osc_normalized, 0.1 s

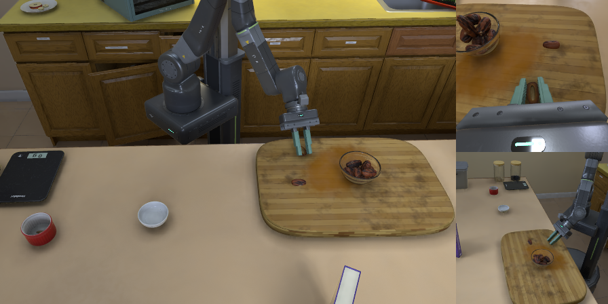R 28 567 53, 36 61 -70, 86 -51 0, 22. Camera 786 1038 836, -50 -54 -67, -73 69 0

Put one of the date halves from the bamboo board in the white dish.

[0.000, 0.001, 0.044, 0.014, 0.005, 0.000, 0.63]
